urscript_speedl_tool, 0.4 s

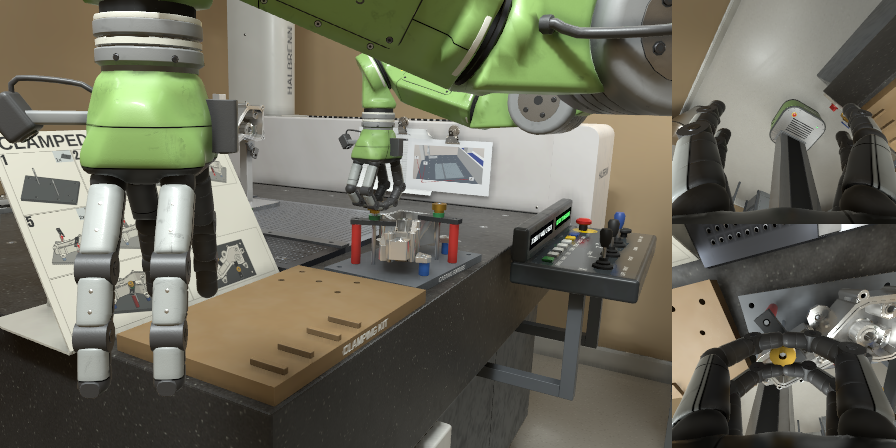R 75 189 1047, 0 100 0, 68 0 74, 0, tips 18 -6 129, 18 5 129, -18 5 130, -18 -7 130. L -107 132 344, 0 100 0, -9 0 100, 126, tips 18 74 147, 18 -74 147, -18 -74 147, -18 74 147. Base. Camera 1157, 0 20 98, 100 -2 0

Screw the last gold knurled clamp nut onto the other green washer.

speedl(in_tool([0.000, -0.001, 0.000, -0.01, 0.00, 2.23]), a=5) # right
rq_move(255) # right
set_thumb([0.000, 0.000, 0.000]) # right
set_index([0.000, 0.000, 0.000]) # right
set_middle([0.000, 0.000, 0.000]) # right
set_ring([0.000, 0.000, 0.000]) # right
speedl(in_tool([0.000, 0.000, 0.000, 0.00, 0.00, 0.00]), a=5) # left
rq_move(0) # left
set_thumb([0.000, 0.000, 0.000]) # left
set_index([0.000, 0.000, 0.000]) # left
set_middle([0.000, 0.000, 0.000]) # left
set_ring([0.000, 0.000, 0.000]) # left
set_base([0.000, 0.000, 0.000])
